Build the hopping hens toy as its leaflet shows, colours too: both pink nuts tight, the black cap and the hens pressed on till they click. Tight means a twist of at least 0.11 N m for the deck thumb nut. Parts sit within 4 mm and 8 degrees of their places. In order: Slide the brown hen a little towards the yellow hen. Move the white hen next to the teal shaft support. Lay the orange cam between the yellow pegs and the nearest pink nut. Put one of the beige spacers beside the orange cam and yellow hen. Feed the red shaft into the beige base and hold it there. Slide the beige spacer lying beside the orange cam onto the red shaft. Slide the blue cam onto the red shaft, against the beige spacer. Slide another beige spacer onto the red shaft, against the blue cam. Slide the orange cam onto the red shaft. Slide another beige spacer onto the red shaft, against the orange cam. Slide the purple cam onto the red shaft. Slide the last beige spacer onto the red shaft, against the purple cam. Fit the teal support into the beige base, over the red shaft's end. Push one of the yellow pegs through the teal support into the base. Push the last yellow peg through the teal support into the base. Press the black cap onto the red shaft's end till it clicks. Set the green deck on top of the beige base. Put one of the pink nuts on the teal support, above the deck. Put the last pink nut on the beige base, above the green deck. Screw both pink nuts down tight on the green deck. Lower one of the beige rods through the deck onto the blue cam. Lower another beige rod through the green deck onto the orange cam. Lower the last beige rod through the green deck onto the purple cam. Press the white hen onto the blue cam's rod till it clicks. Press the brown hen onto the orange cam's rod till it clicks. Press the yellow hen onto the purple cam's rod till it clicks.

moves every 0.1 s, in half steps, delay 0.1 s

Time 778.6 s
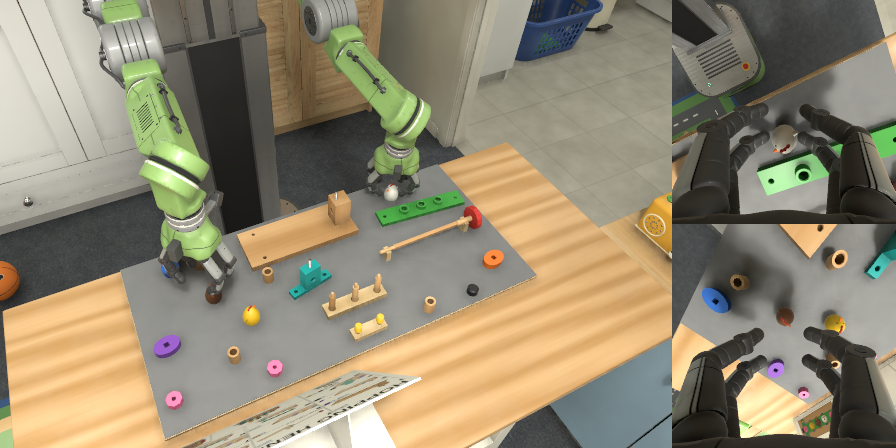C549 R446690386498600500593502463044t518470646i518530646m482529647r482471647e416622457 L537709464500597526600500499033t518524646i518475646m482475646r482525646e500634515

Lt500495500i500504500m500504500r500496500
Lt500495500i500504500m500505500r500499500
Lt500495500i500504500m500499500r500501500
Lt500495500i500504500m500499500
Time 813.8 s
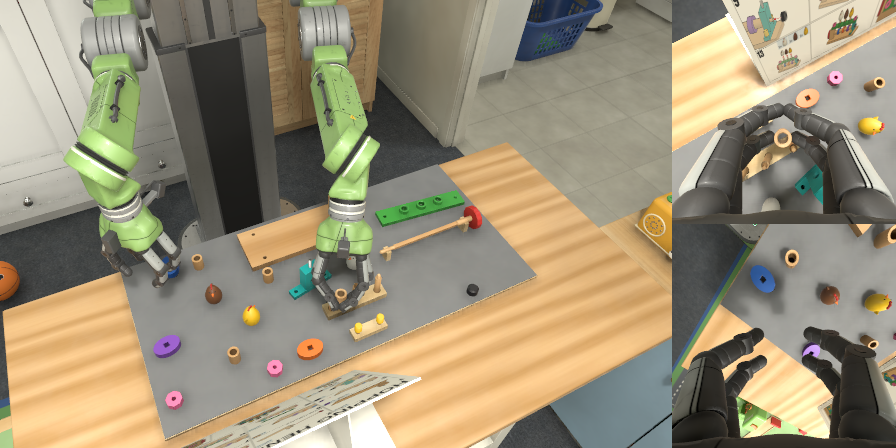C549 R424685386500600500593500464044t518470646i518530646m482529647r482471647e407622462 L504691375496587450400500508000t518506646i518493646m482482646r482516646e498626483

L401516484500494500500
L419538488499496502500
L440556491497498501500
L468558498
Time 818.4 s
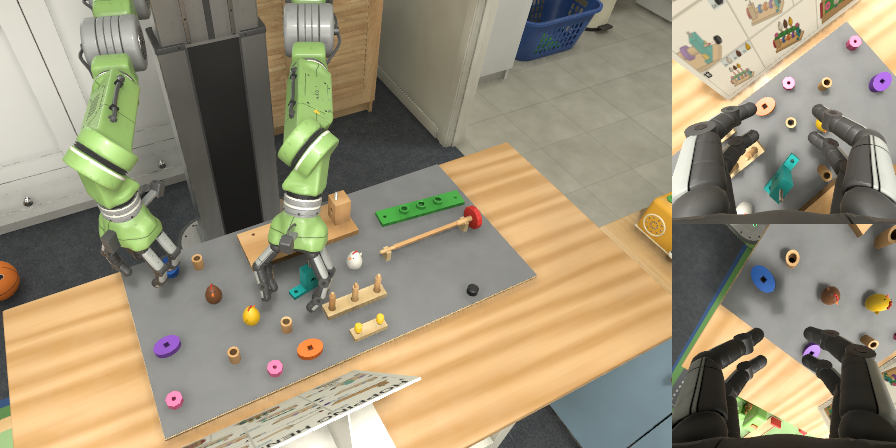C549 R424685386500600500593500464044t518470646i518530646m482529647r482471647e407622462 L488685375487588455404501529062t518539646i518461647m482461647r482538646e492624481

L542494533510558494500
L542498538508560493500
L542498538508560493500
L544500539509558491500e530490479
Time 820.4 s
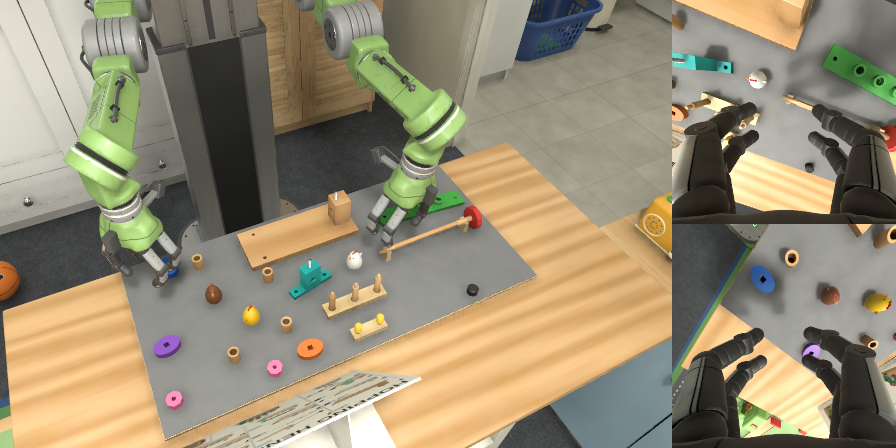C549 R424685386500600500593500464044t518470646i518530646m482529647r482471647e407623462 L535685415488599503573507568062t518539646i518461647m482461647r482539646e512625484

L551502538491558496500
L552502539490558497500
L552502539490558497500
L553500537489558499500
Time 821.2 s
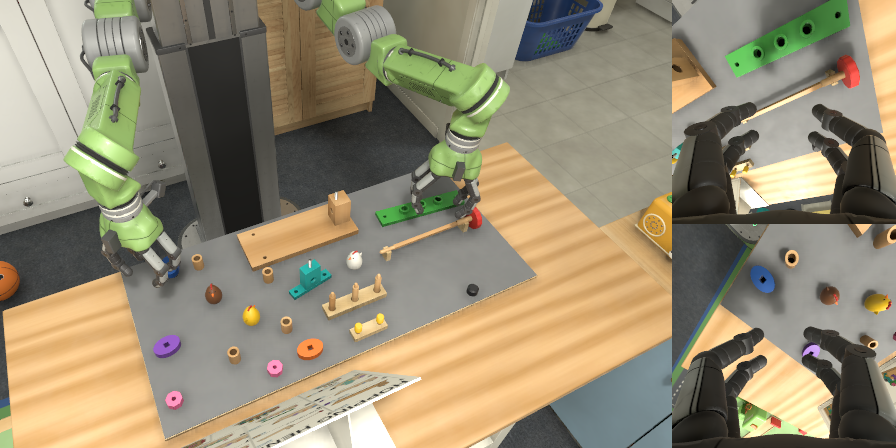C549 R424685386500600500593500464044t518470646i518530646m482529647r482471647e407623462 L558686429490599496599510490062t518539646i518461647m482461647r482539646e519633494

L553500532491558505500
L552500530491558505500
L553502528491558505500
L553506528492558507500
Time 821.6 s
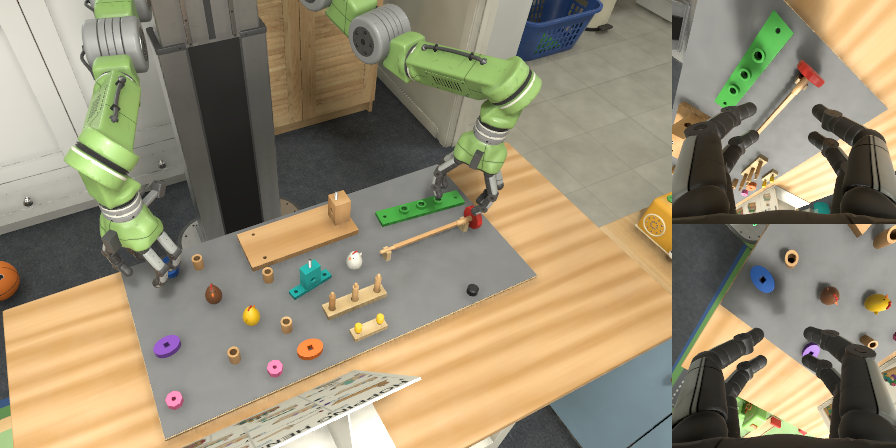C549 R424685386500600500593500464044t518470646i518530646m482529647r482471647e407623462 L569686436484599495586511450062t518539646i518461647m482461647r482539646e526633495

L551512527494556508500
L548526525494554508500
L545540522495550506500
L528546516496534503500
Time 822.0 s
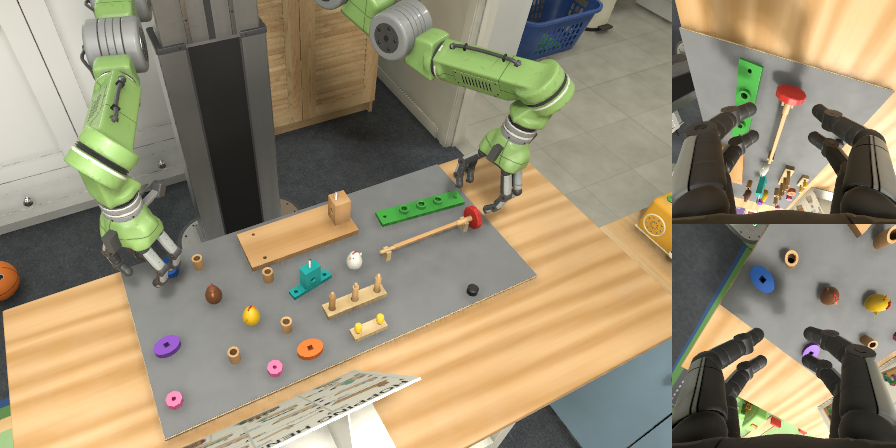C549 R424685386500600500593500464044t518470646i518530646m482529647r482471647e407623462 L580690441476597498558512419062t518539646i518461647m482461647r482539646e537629493

L512540508498516499500
L500526504
L499510502
hold
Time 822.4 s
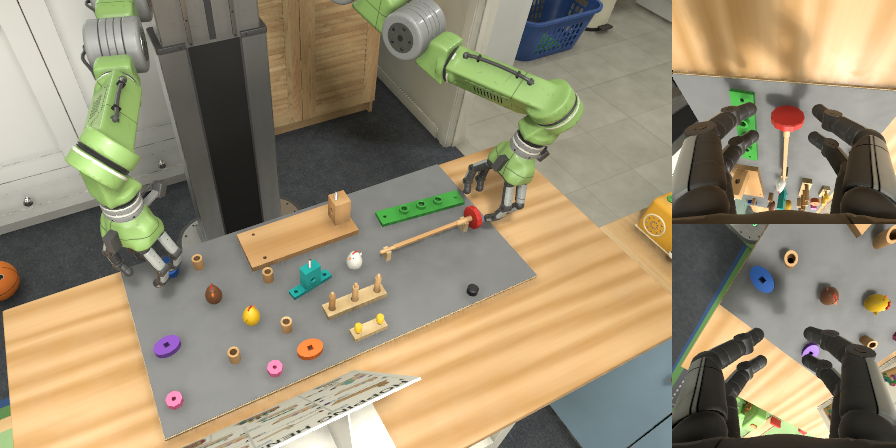C549 R424685386500600500593500464044t518470646i518530646m482529647r482471647e407623462 L584698443474597501544512411062t518539646i518461647m482461647r482539646e541628492

hold
hold
L497498501
hold
L494498499
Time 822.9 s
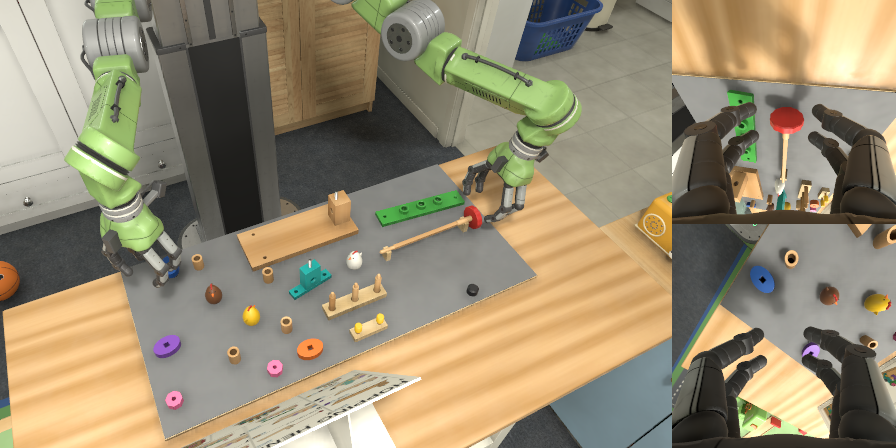C549 R424685386500600500593500464044t518470646i518530646m482529647r482471647e407623462 L584699443475597501544512411062t518539646i518461647m482461647r482539646e541628492

hold
L495496502
hold
hold
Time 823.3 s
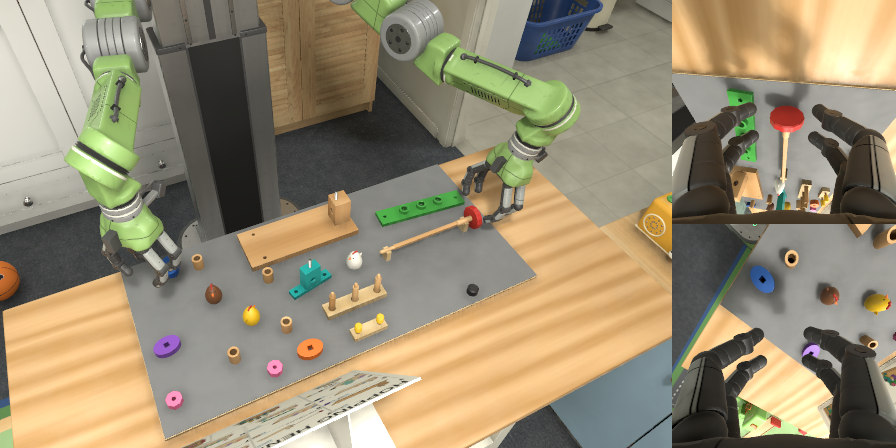C549 R424685386500600500593500464044t518470646i518530646m482529647r482471647e407623462 L584699442475597501544512411062t518539646i518461647m482461647r482539646e541629492

L497512501
L497526501
L496534503498500499500
L496534503
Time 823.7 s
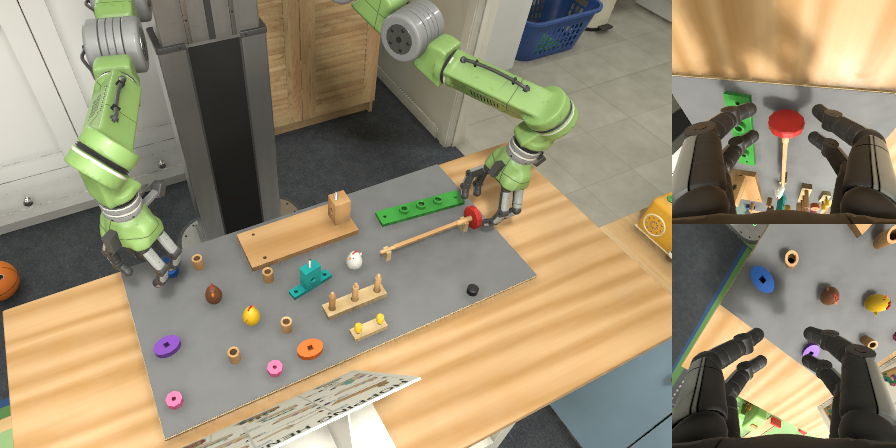C549 R424685386500600500593500464044t518470646i518530646m482529647r482471647e407623462 L584702442475597501544512411062t518539646i518461647m482461647r482539646e541629492

L498526504498500499500
L499516502
L496508503
L497502501
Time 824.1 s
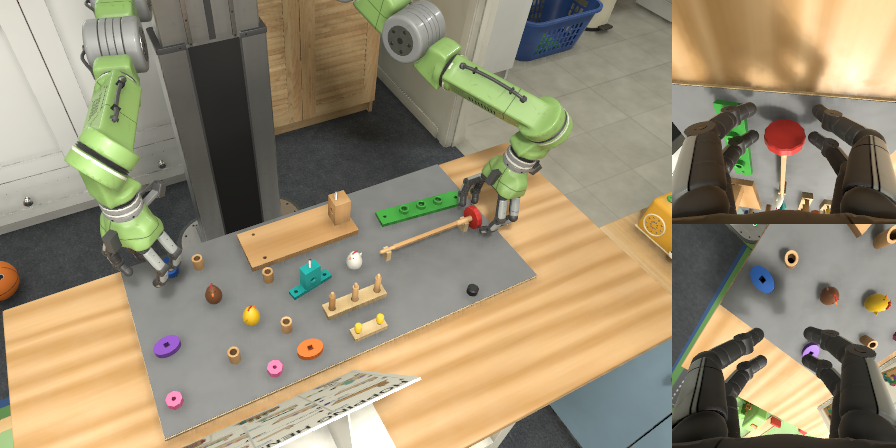C549 R424685386500600500593500464044t518470646i518530646m482529647r482471647e407623462 L584708443475597500544511411062t518539646i518461647m482461647r482539646e541629491

hold
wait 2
Lt500494500i500506500m500506500r500494500
Lt500489500i500511500m500511500r500489500
Lt500498500i500502500m500502500r500498500
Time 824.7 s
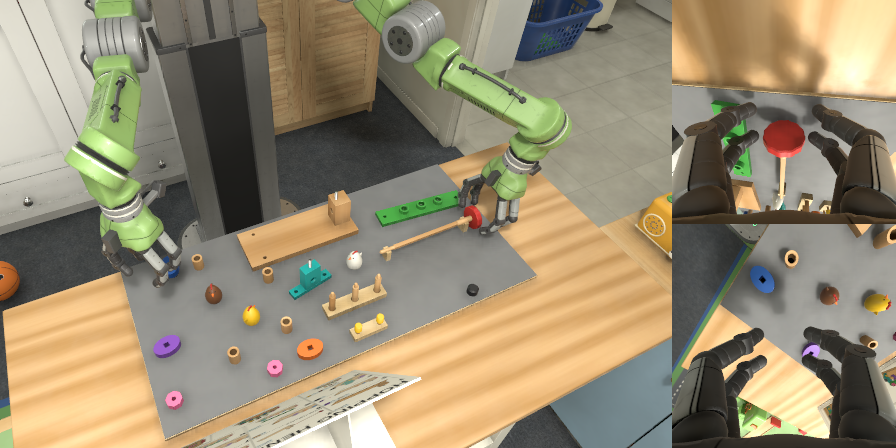C549 R424685386500600500593500464044t518470646i518530646m482529647r482471647e407623462 L584708442475597500544511411060t518538646i518462647m482462647r482538647e541629491

Lt500491498i500514497m500514497r500486497
Lt500480494i500529490m500530490r500470490
Lt500468488i500543480m500545479r500455480
Lt500475489i500535482m500546477r500454478
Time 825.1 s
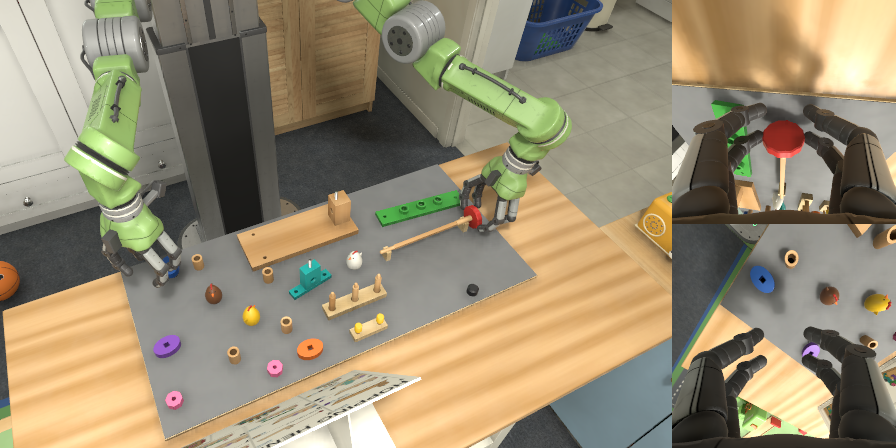C549 R424685386500600500593500464044t518470646i518530646m482529647r482471647e407623462 L584708442475597500544511411029t518524644i518479644m482469646r482531646e541629491

Lt500514506i500480509m500504501r500495501
Li500475511m500505501
Lr500493501
Lm500508500
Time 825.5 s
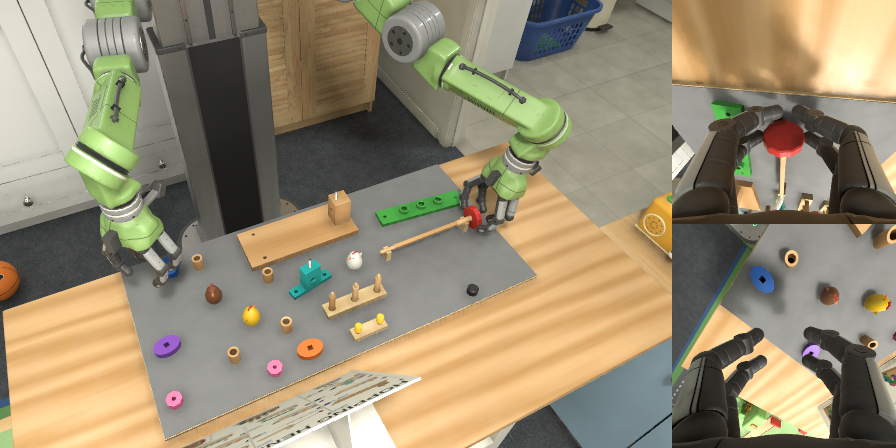C549 R424685386500600500593500464044t518470646i518530646m482529647r482471647e407623462 L584708442475597500544511411020t518520645i518484644m482468647r482532647e541629491

Lm500509499r500490499
Lm500510498
Lm500511498r500489498
Lm500512498r500488497
L496500503m500513498r500487497
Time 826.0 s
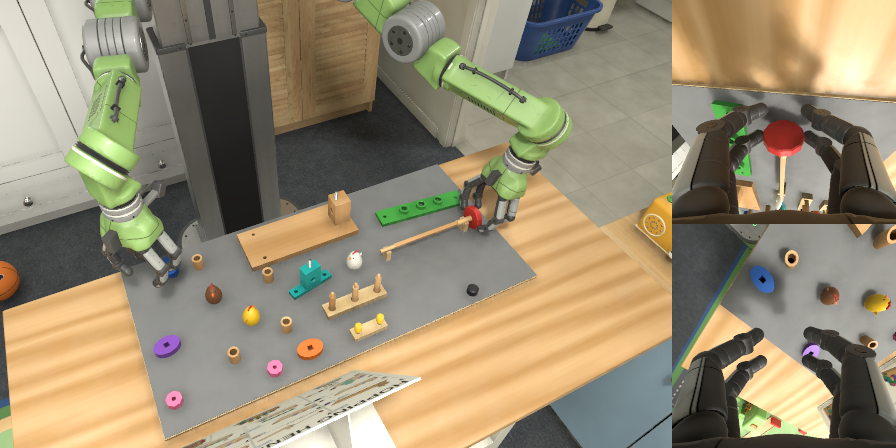C549 R424685386500600500593500464044t518470646i518530646m482529647r482471647e407623462 L584708442475597500544511411036t518526647i518474646m482469648r482532648e541629491

Lm500514497r500486496
Lr500485496
Lm500515496
Lm500516496r500484496
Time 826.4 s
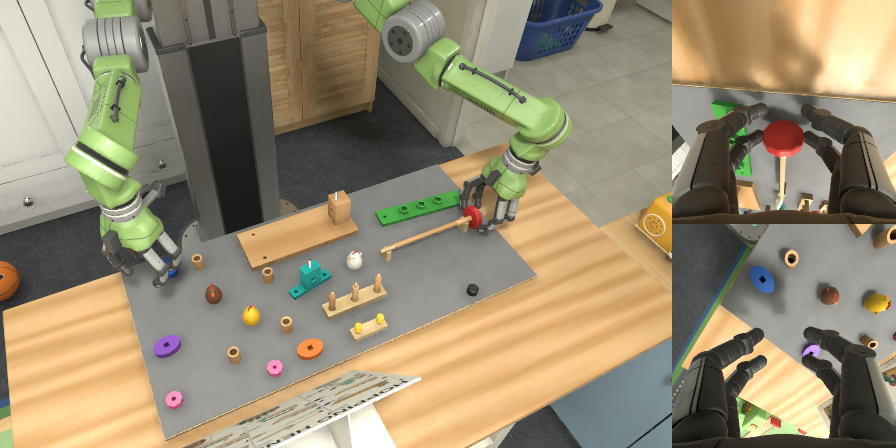C549 R424685386500600500593500464044t518470646i518530646m482529647r482471647e407623462 L584708442475597500544511411036t518526647i518474646m482469648r482531647e541629491

Lm500517496r500483496
Lm500518496r500482495
Lr500481495
Lm500519495r500480495
Lm500520495r500479495
Lm500521494r500479494
R504500502t500502500i500498500m500497500r500503500 L496496503m500522494r500478494
R525504499495504502500t500505500i500495500m500495500r500505500e510510498 L496484503r500477494
R553510496489506504500e521522499 L495470506m500523493r500476493
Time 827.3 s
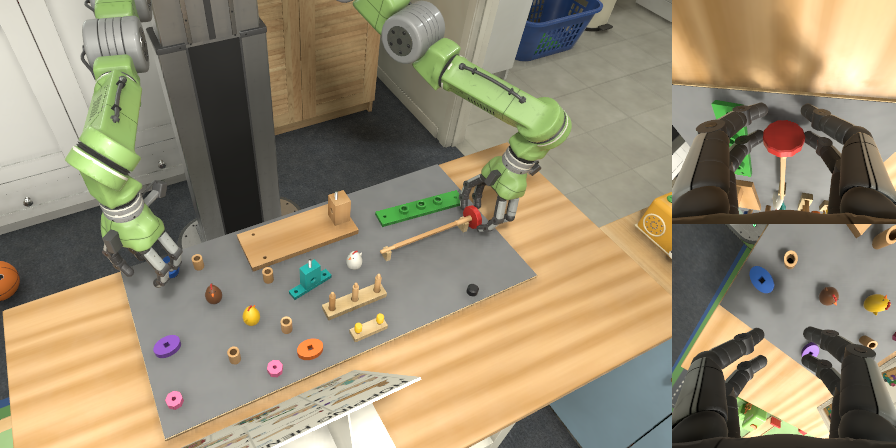C549 R425685386500600500593500463042t518471646i518529646m482528647r482472647e407623462 L583708443475597500544511411036t518526647i518474646m482470647r482531647e541630492

R580518494487508505500i500496499m500496499r500504499 L489464523496500498500r500475493e479530525
R597522491484510506500t500512497i500483495m500482495r500518495 L478468545494502499500m500524493r500474492e463556544
R606524491483512507500t500503499i500496499m500496499r500504499 L464482574492502498500m500525492r500473492e446574565
R609522490481512507500t500498500i500503501m500503501r500497501 L455490594490502497500
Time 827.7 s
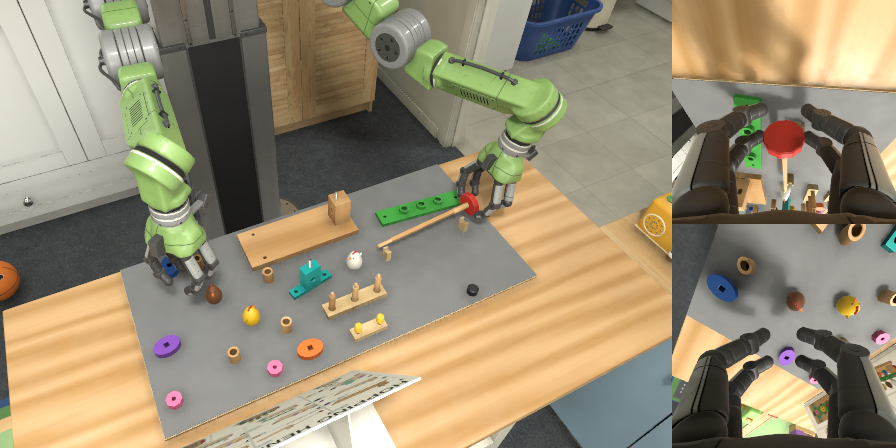C549 R442689384495599491590501457022t518481645i518518644m482517644r482483644e413627461 L581701448477597497544507410036t518526647i518474646m482470647r482531647e536636497

R609522490481512507500t500494502i500508503 L450500600490502497500m500526492r500472491
R607524489481510507500 L453502593491502500500m500527492r500471491
R608524488483510507500 L464510571493502501500m500527491
R605526489483510507500 L475518548m500528491r500470490
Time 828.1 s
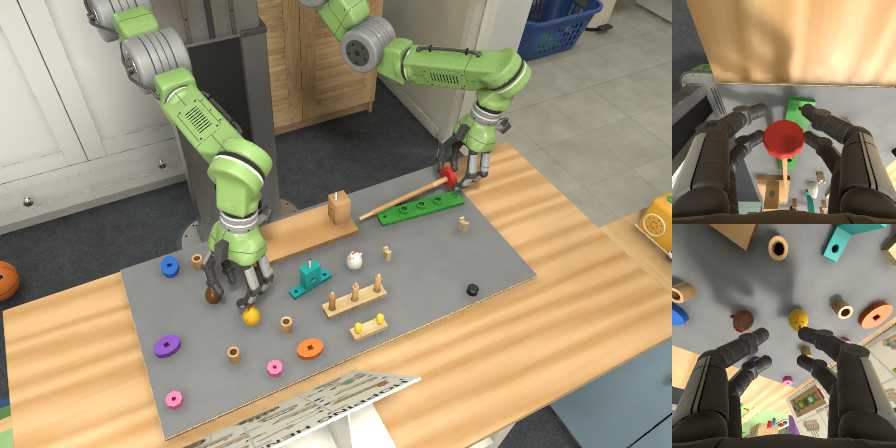C549 R465694381488597480586501450033t518476647i518524647m482523646r482477646e425627457 L572701468479597490543500410036t518526647i518474646m482470647r482531647e522649514

R596530489483510507500 L489514523499500502500m500529491r500469490
R582536491486508506500e570500474 Lm500529490r500468489e499500502
R554536495490506502500 Lm500530490
R527534500496502500500 Lr500467489
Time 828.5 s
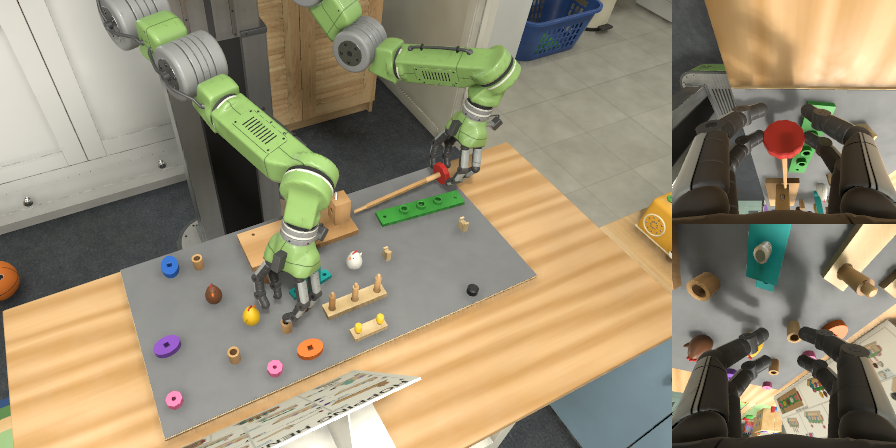C549 R484701378480594472583501444033t518476647i518524647m482524646r482476646e441625450 L570704472479597488543499410036t518526647i518474646m482470647r482531647e517652519

R508522502 L495496502m500531489r500466488
R500510500498500499500 Lm500532489
Lr500465487
Lm500533488r500464487
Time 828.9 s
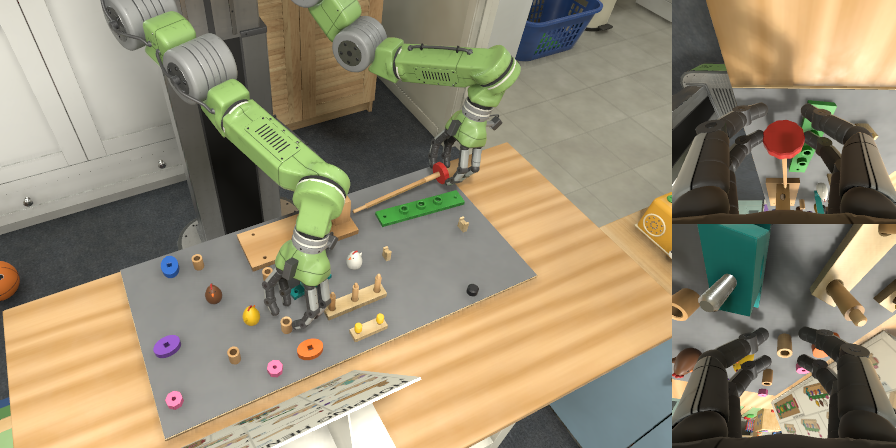C549 R486705378479593471582500443033t518476647i518524647m482524646r482476646e445625449 L569703472479597489543499410036t518526647i518474646m482470647r482531647e517652519

R497498501 Lm500534488
Lr500463486
Lm500535487
Lr500462485
Lm500536486r500461485
R496496500 Lm500537486r500461484
Lr500460484
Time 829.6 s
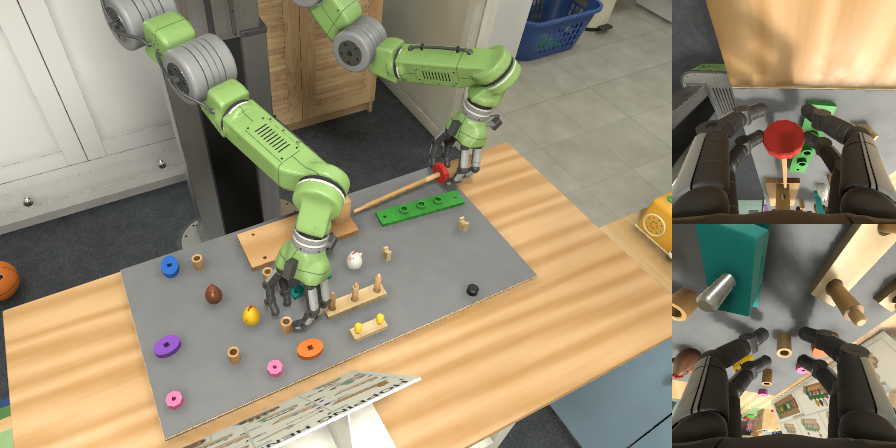C549 R486705378479593470582500443033t518476647i518524647m482524646r482476646e445625449 L570704472479597489543499410036t518526647i518474646m482470647r482530647e517652519

Lm500538485
R496500503
Lm500539484r500460483
L501498503497500501500
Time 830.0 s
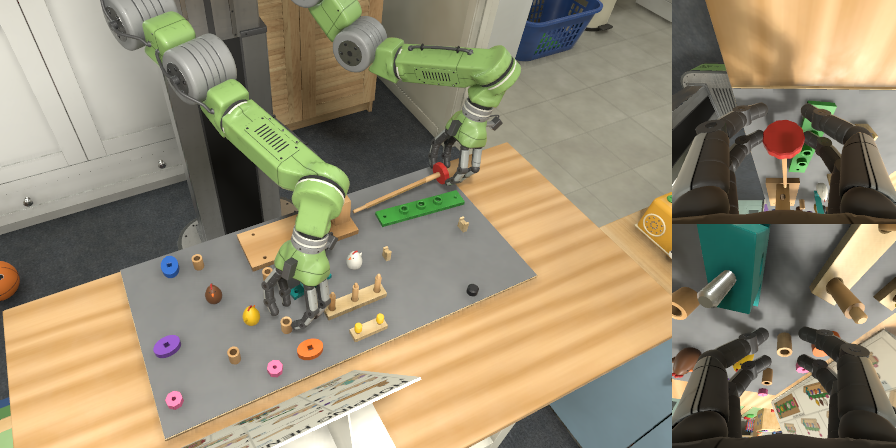C549 R486705378479593470582500443033t518476647i518524647m482524646r482476646e445625449 L570704472479597489543499410036t518526647i518474646m482470647r482530647e517652519

L505498504496502503500m500540484
L509500504493504505500m500540483
R497498501 L511500505491504509500
L505498503492504507500
